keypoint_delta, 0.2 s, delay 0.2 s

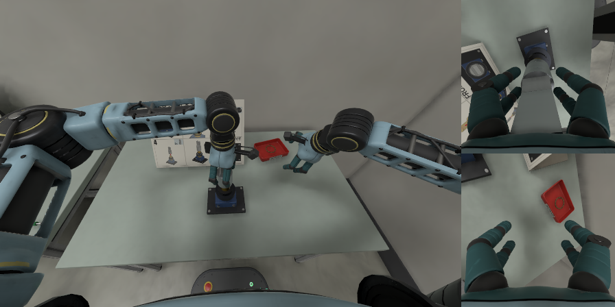R 216 400 340, -11 88 46, 30 -41 86, 80, tips 18 -48 131, 19 48 131, -19 48 131, -19 -48 131. L -20 405 269, 0 100 0, -23 0 -97, 52, tips 19 34 131, 19 -34 131, -19 -34 131, -19 34 131. Base. Camera 606, 0 75 66, 100 0 0

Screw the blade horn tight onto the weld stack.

R500500500499502496501498504t500500501m500501500r500500500 L500500500568500513433500487t500500500i500499500m500499500r500501500 B500500500
